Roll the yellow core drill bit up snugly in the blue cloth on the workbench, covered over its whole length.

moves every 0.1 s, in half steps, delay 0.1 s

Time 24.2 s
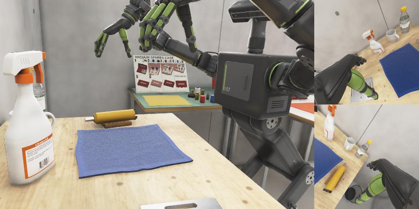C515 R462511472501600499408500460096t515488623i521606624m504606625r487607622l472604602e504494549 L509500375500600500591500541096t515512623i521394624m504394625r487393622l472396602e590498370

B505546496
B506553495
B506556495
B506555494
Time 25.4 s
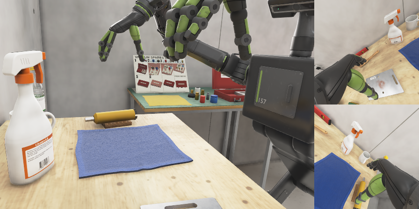C515 R477511428501600500407501463096t515488623i521606624m504606625r487607622l472604602e521495504 L521501329500600501593500538096t515512623i521394624m504394625r487393622l472396602e600498322

hold
hold
hold
hold
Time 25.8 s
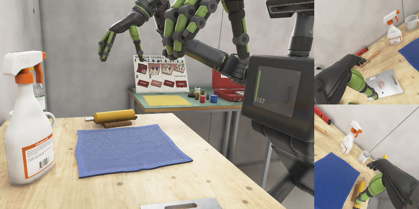C515 R476511428501600500407501463096t515488623i521606624m504606625r487607622l472604602e520494504 L520501330500600501593500538096t515512623i521394624m504394625r487393622l472396602e601498322

hold
hold
R495520516500520500500t500509501i500491501m500491500r500491500l500493504
R490542527500540500500t500505501i500497501m500499500r500494500l500496502 L502498501
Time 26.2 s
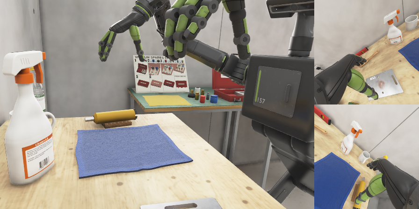C515 R476511428501600500406500465096t515488623i521605624m504606625r487606622l472604602e521494504 L521501330500600501593500538096t515512623i521394624m504394625r487393622l472396602e601498322

R488552533500550500500t500521504i500490503m500493501r500493500l500494503
R488552533500554500500t500505500i500495500m500495500r500495500l500497502
R486554535500554500500t500501499i500497499m500496499
R486554535502554501500m500496499
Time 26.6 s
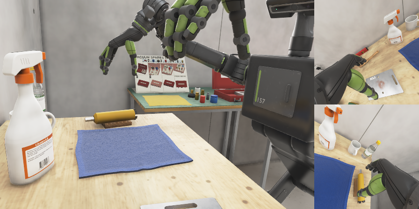C515 R473523435501600500400501503078t515503626i521594627m504597626r488596622l472596607e520497505 L520501330500600501593500538096t515512623i521394624m504394625r487393622l472396602e601498322

R488554536502554501500t500501500i500501500m500498500
R489556534500554500500t501519500i500490501m500493500
R488554533499554502500t500499500i500498500m500499500e495506486
R486554535500554500500t500494499e500492483
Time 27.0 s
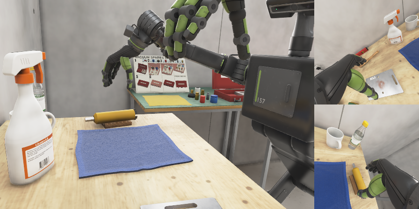C515 R470536443501600500410501543067t516510625i521590626m504592625r488595622l472596607e518501504 L520501330500600501593500538096t515512623i521394624m504394625r487393622l472396602e601498322

R486552535500554500500e501488478
R488554533500554500500e499492474
R488548533500550500500e499492474
R490542530502542501500e499494474
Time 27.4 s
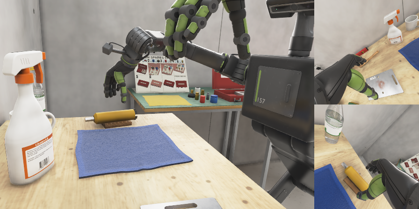C515 R467548450500600500435501576080t515500624i521594625m504594625r488595622l472596607e518499500 L520501330500600501593500538096t515512623i521394624m504394625r487393622l472396602e601498322

R494522518502524501500e500496483
hold
hold
R504498501499500502500
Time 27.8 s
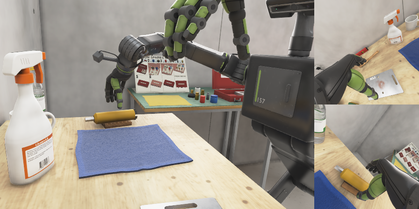C515 R465553453500600500447500585080t515499624i521594625m504594625r488595622l472596607e518498497 L520501330500600501593500538096t515512623i521394624m504394625r487393622l472396602e601498322

hold
hold
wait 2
R502496501
R502496504
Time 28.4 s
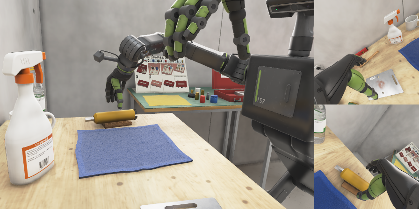C515 R465553453500600500447500585080t515499624i521594625m504594625r488595622l472596607e518498497 L520501330500600501593500538096t515512623i521394624m504394625r487393622l472396602e601498322

hold
hold
hold
R503520500t500513500i500488500m500488500r500488500l501481503
R504542498500500497500
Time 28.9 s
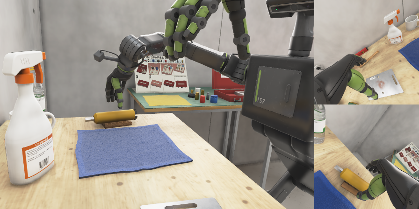C515 R465552453500600500447500585080t515499624i521594625m504594625r488595622l472596607e518498497 L520501330500600501593500538096t515512623i521394624m504394625r487393622l472396602e601498322

R503550500t500512500i500489500m500488500r500489500l500485501
R502544501500500500500t500511500i500489500m500488500r500488500l500490500
R503536502t500510500i500488500m500488500r500488500l500491500
R503526502t500509500i500488500m500488500r500488500l500496500
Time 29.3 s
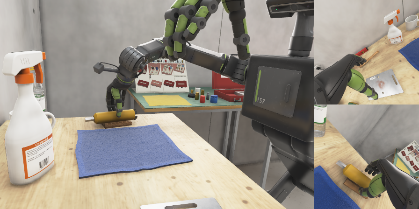C515 R466562452501600500447500585049t515515624i521579626m504578625r488580622l472574609e517502497 L520501330500600501593500538096t515512623i521394624m504394625r487393622l472396602e601498322

R503514502t500502500i500494500m500495500r500494500l500497500
Rt500507499i500496499m500499499r500496500l500500499
Rt501524494i499489497m500496498r500497499
Rt503539486i499482494m500492497r500495499l500501500
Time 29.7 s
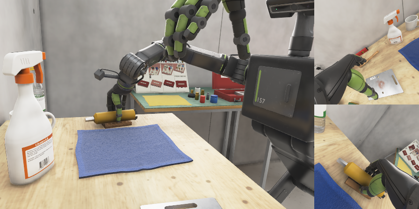C515 R466566453500600500447500585038t516518625i521571626m504570625r488570622l472569609e516504497 L521501330500600501593500538096t515512623i521394624m504394625r487393622l472396602e601498322

Rt504541484i499480493m500491496r500494498
Rt504541483i500476492m501487496l500497500
Rt503540484r501493498
Rr501494498
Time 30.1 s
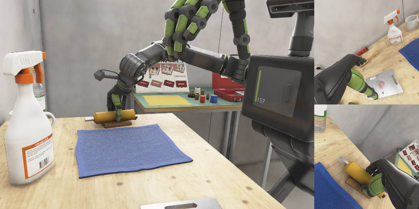C515 R466566452501600500447500585034t516522624i521571625m504571625r487570622l472569609e516504497 L520501329500600501593500538096t515512623i521394624m504394625r487393622l472396602e601498322

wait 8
R502496501
Rt501541484r500495499l501499500
R502494501
hold
